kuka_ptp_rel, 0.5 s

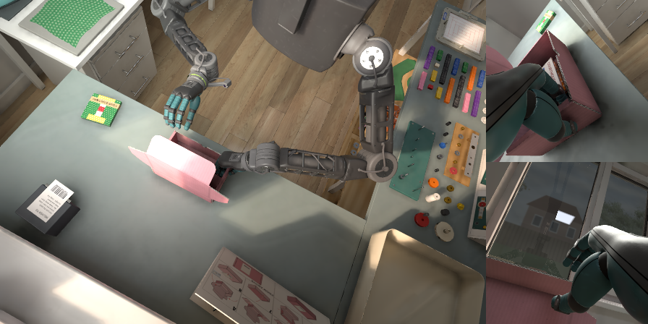R joints 23 44 -53 134 -43 -52 91, 509 -62 1045, 81 38 -46, 51 -6 86, 49, tips 15 15 124, 21 79 126, 4 79 125, -12 79 122. L joints 36 46 -56 115 58 -57 -25, 465 94 827, 21 5 -98, -24 97 0, 8, tips 15 -34 124, 21 -57 125, 3 -58 125, -12 -58 122. Torso joints 399. Base. Camera 768 240 1814, -35 -12 -93, -61 78 13

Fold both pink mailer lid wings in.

R: PTP_REL {A1 -6.09, A2 11.78, A3 10.84, A4 1.84, A5 13.38, A6 4.66, A7 19.43}
R: GRIP(49.7)
L: PTP_REL {A1 1.66, A2 3.00, A3 4.12, A4 5.17, A5 4.21, A6 -2.68, A7 4.51}
L: GRIP(43.2)
L: SET_thumb({thumb_x 0.4, thumb_y 18.7, thumb_z 0.3})
L: SET_index({index_x -0.1, index_y -21.9, index_z 0.2})
L: SET_middle({middle_x -0.2, middle_y -20.6, middle_z 0.1})
L: SET_ring({ring_x -0.2, ring_y -20.4, ring_z 0.1})
